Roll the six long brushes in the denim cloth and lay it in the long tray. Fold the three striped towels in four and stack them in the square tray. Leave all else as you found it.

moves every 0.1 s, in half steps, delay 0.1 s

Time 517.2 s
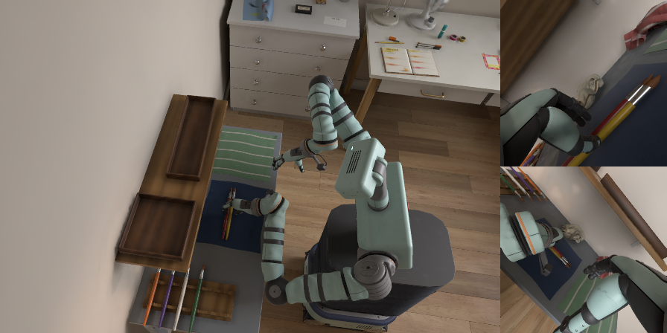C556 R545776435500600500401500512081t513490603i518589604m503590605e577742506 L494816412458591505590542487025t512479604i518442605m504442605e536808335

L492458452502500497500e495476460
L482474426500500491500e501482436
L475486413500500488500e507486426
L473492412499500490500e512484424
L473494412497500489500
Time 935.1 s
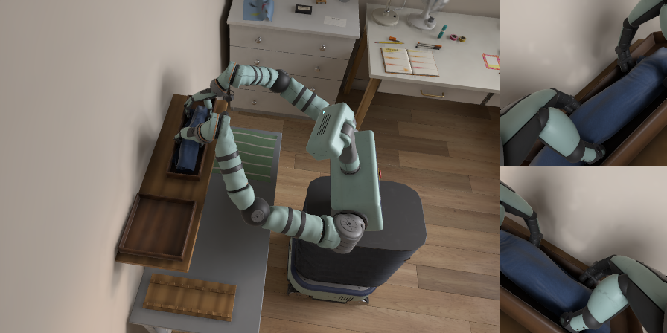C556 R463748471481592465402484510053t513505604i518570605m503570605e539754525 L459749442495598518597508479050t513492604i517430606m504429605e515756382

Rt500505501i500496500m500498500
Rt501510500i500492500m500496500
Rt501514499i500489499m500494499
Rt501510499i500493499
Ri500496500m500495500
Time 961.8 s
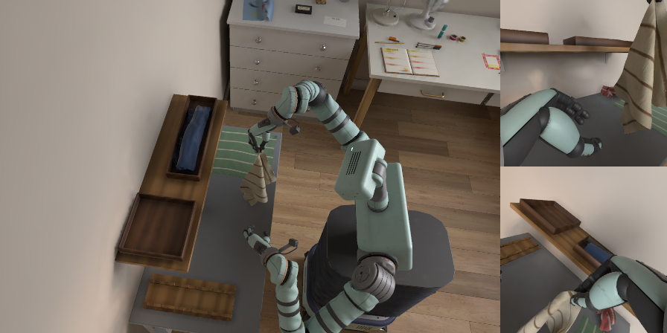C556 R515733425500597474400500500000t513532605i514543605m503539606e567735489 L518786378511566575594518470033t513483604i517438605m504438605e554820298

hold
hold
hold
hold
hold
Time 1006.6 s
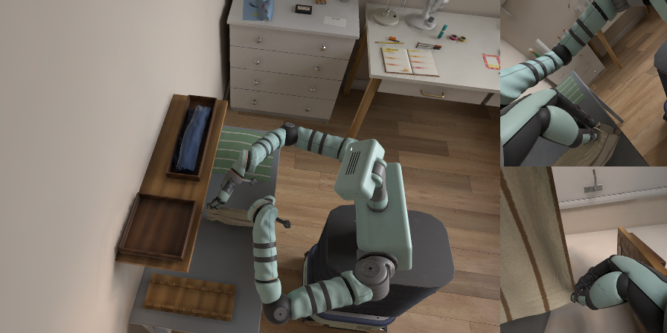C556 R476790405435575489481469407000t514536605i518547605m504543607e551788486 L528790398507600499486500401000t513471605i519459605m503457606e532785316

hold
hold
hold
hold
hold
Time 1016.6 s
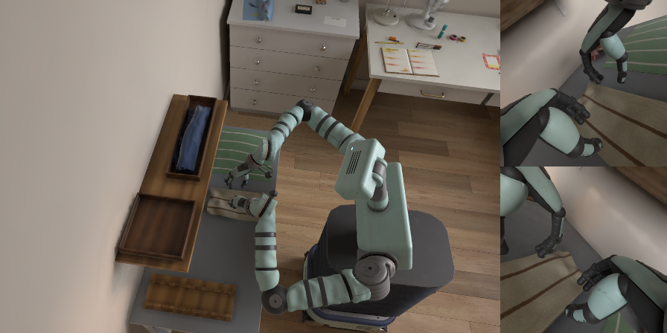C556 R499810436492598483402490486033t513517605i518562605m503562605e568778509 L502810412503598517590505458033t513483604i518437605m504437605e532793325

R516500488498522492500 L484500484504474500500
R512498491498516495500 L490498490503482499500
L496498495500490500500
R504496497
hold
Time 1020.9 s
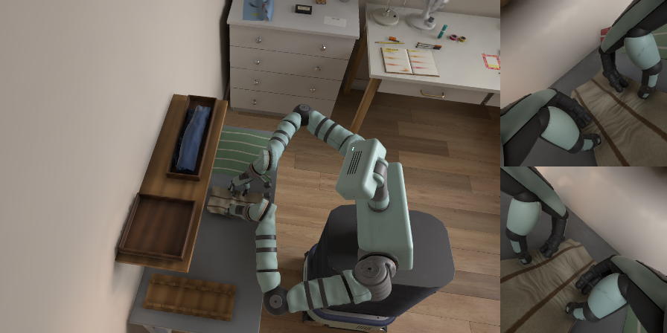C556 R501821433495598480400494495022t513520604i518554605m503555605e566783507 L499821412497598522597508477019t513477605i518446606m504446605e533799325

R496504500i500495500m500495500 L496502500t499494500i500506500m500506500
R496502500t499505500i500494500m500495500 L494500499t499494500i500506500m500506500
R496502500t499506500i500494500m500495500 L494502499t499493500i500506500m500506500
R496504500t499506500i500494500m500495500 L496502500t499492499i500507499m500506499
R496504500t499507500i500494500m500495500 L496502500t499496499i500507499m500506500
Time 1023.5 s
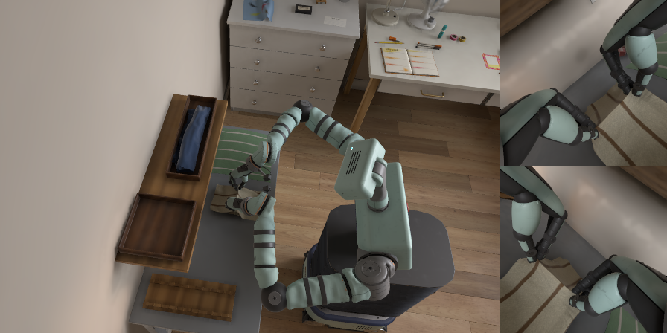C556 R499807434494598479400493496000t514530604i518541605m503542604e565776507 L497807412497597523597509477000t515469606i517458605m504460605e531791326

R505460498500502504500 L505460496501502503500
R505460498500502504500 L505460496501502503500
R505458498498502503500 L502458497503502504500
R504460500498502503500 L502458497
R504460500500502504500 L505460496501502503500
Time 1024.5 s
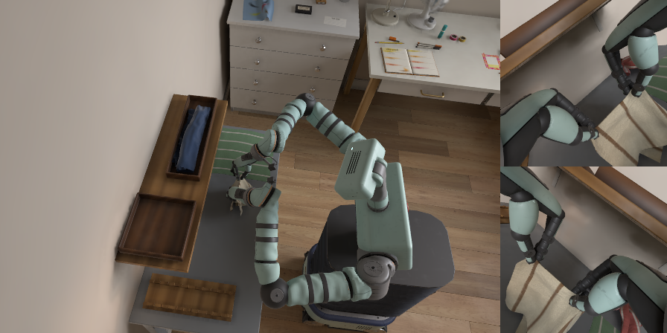C556 R501788433487597477401487500000t514530604i518541605m503542604e566767506 L498788411493597525595514473000t515469606i517458605m504460605e530780326

R502494501499500502500
hold
hold
hold
hold
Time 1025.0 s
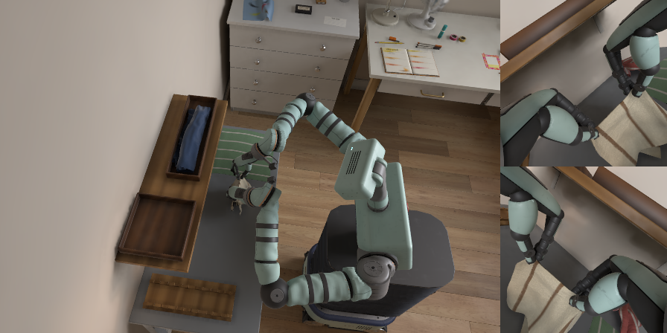C556 R501787433487596477401486500000t514530604i518541605m503542604e566766506 L498787411493596526595514473000t515469606i517458605m504460605e530779326

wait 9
R503496499
hold
hold
hold
Rt500513495i499491496m501499499
Rt500505498i499500499m500505500
Rt499494500i500513501m500514501
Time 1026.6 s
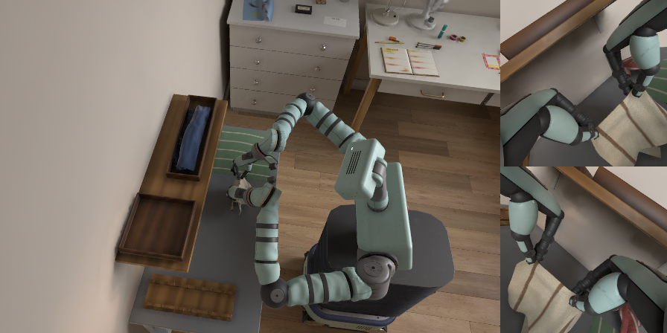C556 R501787433487596477401486500000t514530604i518541605m503542604e566766506 L498787411493596526595514473000t515469606i517458605m504460605e530779326

Rt499488501i499518501m500515501
Rt499486501i499518500m500514501
Rt500491500i499510499m500507500
hold
Rt500499500
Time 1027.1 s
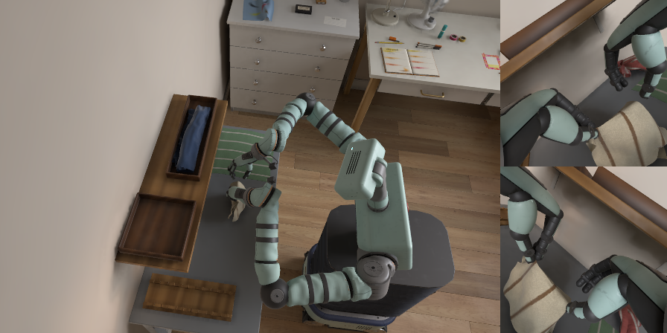C556 R501787433487596477401486500028t513519605i517560606m503559605e566766507 L498787411493596525595514473000t515469605i517458605m504463604e530779326

hold
hold
hold
hold
hold
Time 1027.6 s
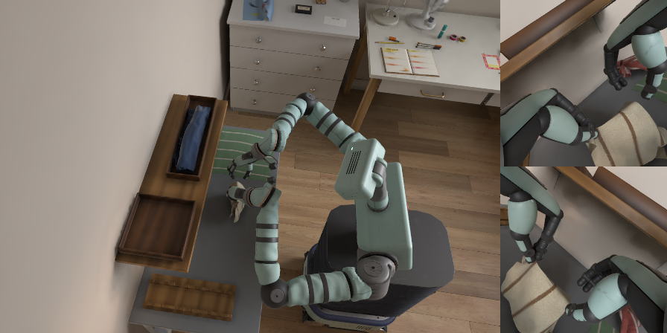C556 R501787433487596477401486500030t513518605i517561605m503560605e566766507 L498787411493596525595514473000t515469605i517458605m504463603e530779326

hold
R502494501
R502484505 L499494497
R508476511502498501500 L497492494
R515476518503496504500 L491488488499504502500
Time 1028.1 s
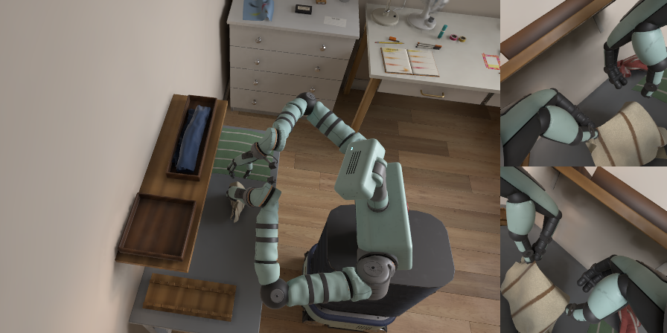C556 R501786434487596477401486500030t513518605i517561605m503560605e567766507 L497787411493596525595514473000t515469605i517458605m504463603e530779326

R522484522503490504500 L488486484500508504500
R529494523502482505500 L486488483499512506500
R533504523502478508500 L485490485499514506500
R535508524504478509500 L484488484499514506500
R536510522502478508500 L485490482498514508500
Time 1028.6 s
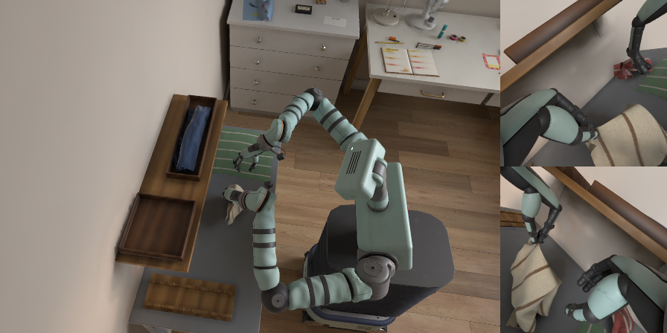C556 R507784440485596477402482488030t513518605i517561605m503560605e575766514 L494785408492596525592517465000t515469605i517458605m504463603e531781323

R536514518502478508500 L486494481498516508500
R535516515504478509500 L485500478499516506500
R534520509504478509500 L481506473502518508500
R532524504502480508500 L478512470504518509500
R531526501502480508500 L478518470504518509500
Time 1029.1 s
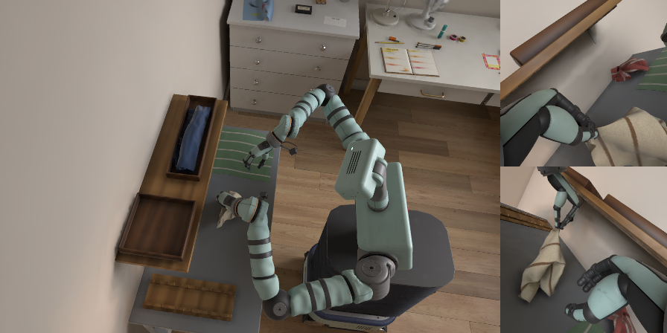C556 R516789445481595477409474467030t513518605i517561605m503560605e588768522 L488785402489596526584523451000t515469605i517458605m504463603e532785318

R530528499504482509500 L479522468503518511500
R530528499504482509500 L481522469503516511500
R529526498502482508500 L483520472504516509500
R524522497501484507500 L485516478503514506500
R517514498502490505500 L489510483502510505500
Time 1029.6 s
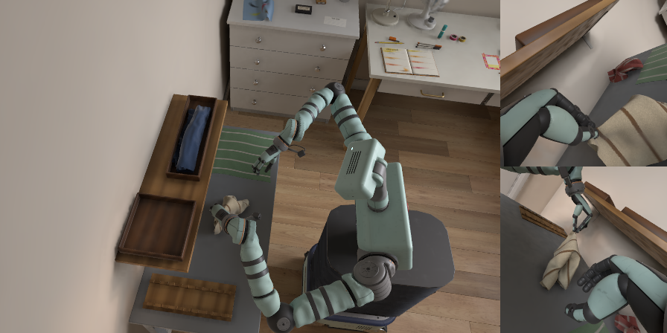C556 R523797445476594476419467451030t513518605i517561605m503560605e598769525 L482791395485594531573532439000t515469605i517458605m504463603e536795310

R510506499 L496504491
R505500498500498500500
hold
hold
hold
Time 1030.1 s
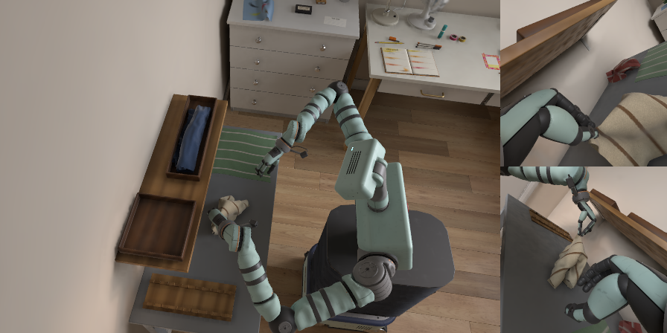C556 R526799445475594475423465447030t513518605i517561605m503560605e601768526 L480793393484593533569534436000t515469605i517458605m504463603e537797309

R500496500497502496500 L509490500501498498500
R499494502493504492500 L517480503499496497500
R499492502488508489500 L527470506496494495500
R499490502484510484500 L534462509494492494500
R497488501482510483500 L537458511494490494500
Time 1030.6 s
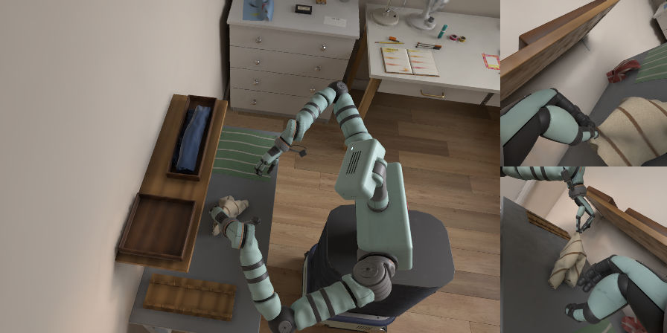C556 R525799445479593471419467451030t513518605i517561605m503560605e601768526 L483790393485594531572532438000t515469605i517458605m504463603e536794309

R497490501482510483500 L537456511495490493500
R497490501483512481500 L537456511495490493500
R497488501481512480500 L537454511495488493500
R496486500480510482500 L534452509497488494500
R496486500481510485500 L532450509497490494500
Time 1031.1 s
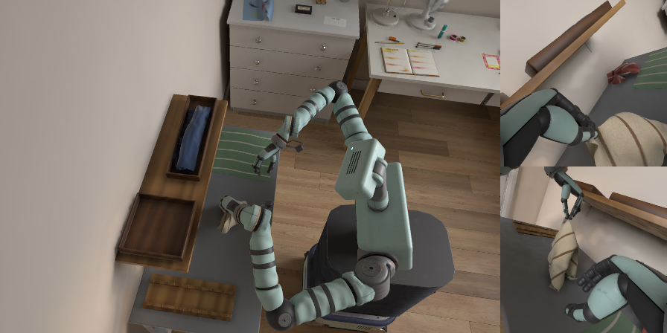C556 R524796445492590456410475465030t513518605i517561605m503560605e600768526 L493779397489596525580524444000t515469605i517458605m504463603e534781311

R497488498482510488500 L529444509497492494500
R498490499481508489500 L526438510497492494500e495448529
R498490499480508491500 L524434511499492493500
R498490499482508492500 L520434509499492493500
R497490498482506492500 L520432509498492495500
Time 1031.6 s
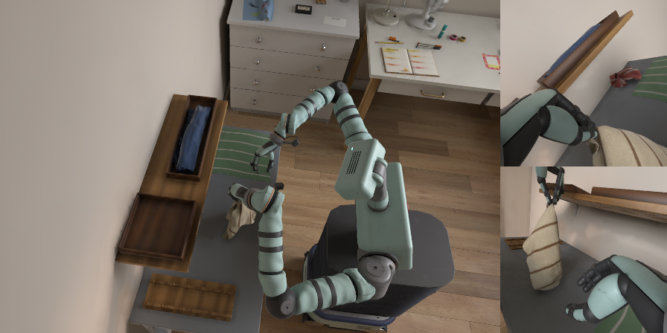C556 R523794445498580441404481477030t513518605i517561605m503560605e601768526 L500764400493597521585517451000t515469605i517458605m504463603e533766317

R497488498482506492500 L518432508498490495500
R497488498480508491500 L518432508498490495500
R497488498480508491500 L518432508498492495500
R497488498482508492500 L518434508498492495500
R497490498482508492500 L518434508498492495500
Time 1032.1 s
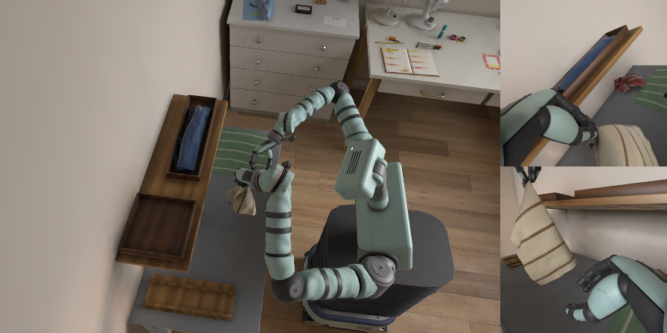C556 R521791444500568427402486487030t513518605i517561605m503560605e602769526 L505746402497598519590511458000t514469605i517458605m504463603e536748324

R497490496482506492500 L519434506500490496500
R497488496482506492500 L519438506500490496500
R499490497485506494500 L515450506500494496500
R499494497490504497500 L510464503499496497500
R499496497495502497500 L507480499
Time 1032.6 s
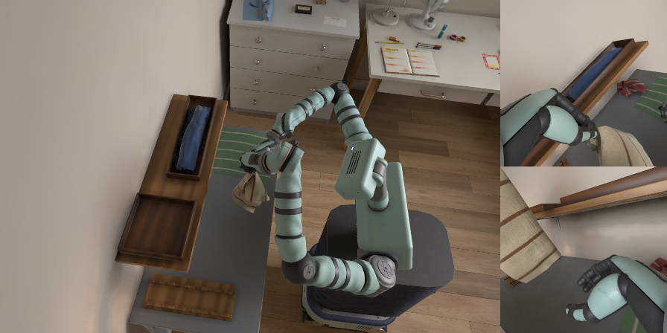C556 R520788444500555416400492495030t513518605i517561605m503560605e602770526 L509730405501598518594506465000t514469605i517458605m504463603e542734331

hold
hold
R504496497
hold
hold
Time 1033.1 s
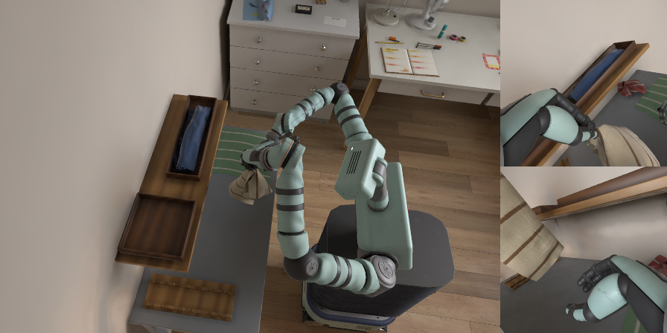C556 R520788444500553415400493496030t513518605i517561605m503560605e602770526 L510728405501598518594505466000t514469605i517458605m504463603e543733333

hold
hold
hold
hold
hold
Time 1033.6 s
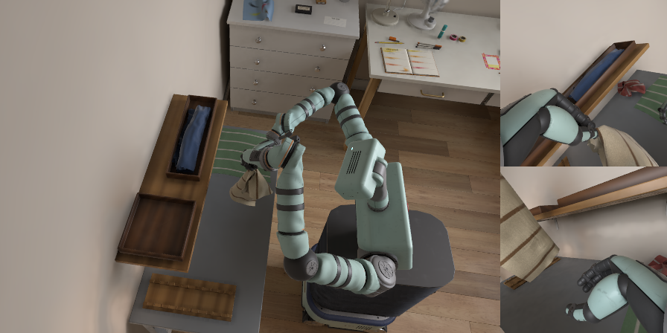C556 R520788444500553415400493496030t513518605i517561605m503560605e602770526 L510728405501598518594505466000t514469605i517458605m504463603e543733333

hold
hold
hold
hold
hold
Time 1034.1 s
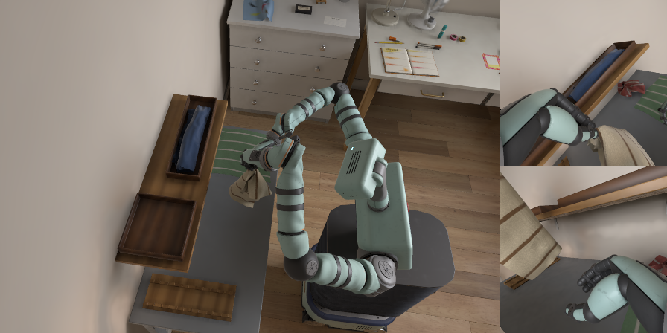C556 R520788444500553415400493496030t513518605i517561605m503560605e602770526 L510728405501598518594505466000t514469605i517458605m504463603e543733332

hold
hold
hold
hold
hold
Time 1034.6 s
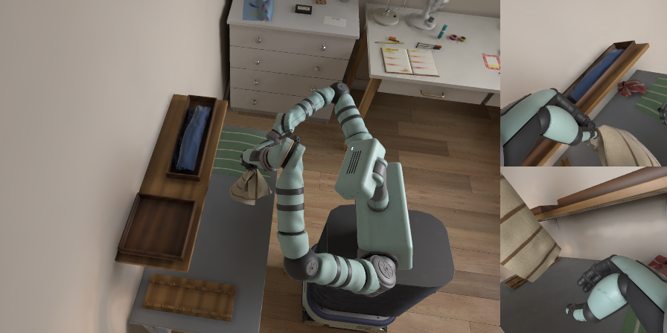C556 R520788444500553415400493496030t513518605i517561605m503560605e602770526 L510728405501598518594505466000t514469605i517458605m504463603e543733333

hold
hold
hold
hold
hold
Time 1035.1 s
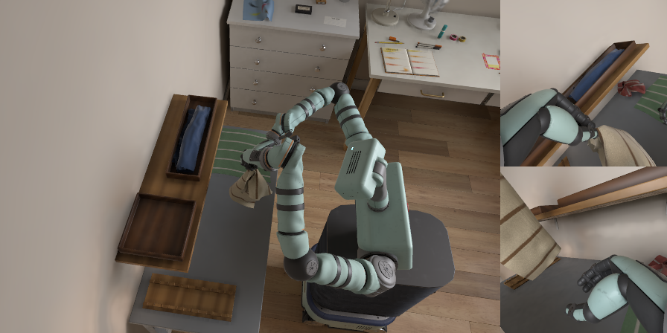C556 R520788444500553415400493496030t513518605i517561605m503560605e602770526 L510728405501598518594505466000t514469605i517458605m504463603e543733333

hold
hold
hold
hold
hold
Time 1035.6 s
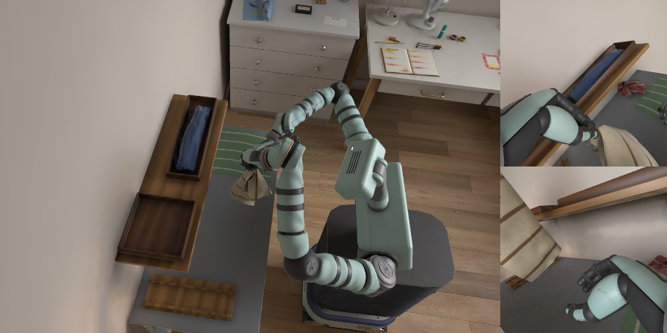C556 R520788444500553415400493496030t513518605i517561605m503560605e602770526 L510728405501598518594505466000t514469605i517458605m504463603e543733333

hold
hold
hold
hold
hold
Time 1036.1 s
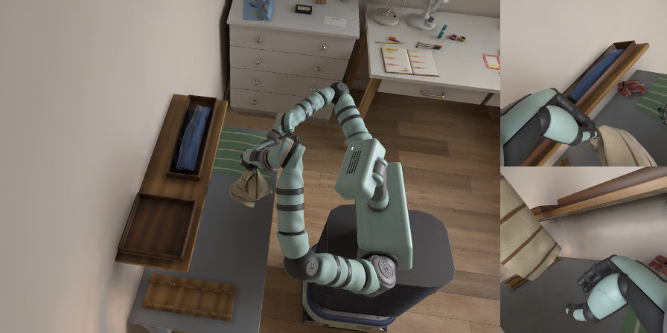C556 R520788444500553415400493496030t513518605i517561605m503560605e602770526 L510728405501598518594505466000t514469605i517458605m504463603e543733333

hold
hold
hold
R500496491500504500500 L501498494500494500500
R497496485498506499500 L499498490499488502500e498502503
R494496478498510499500 L496496486501482503500
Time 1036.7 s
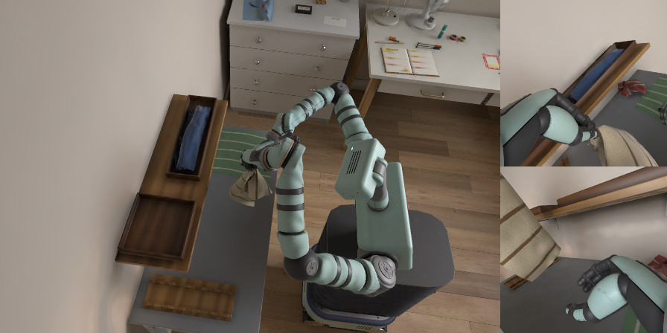C556 R520788443499553415400493497030t513518605i517561605m503560605e602770526 L510728405500598518595505468000t514469605i517458605m504463603e543732332

R493496476497512496500 L496498486501480503500
R494496474497512496500 L496498486498478503500
R494496474497512498500e473504492 L494498485498478503500
R494496474497510498500e471504491 L494498485498478503500
R494494474497510498500 L494498485500478504500
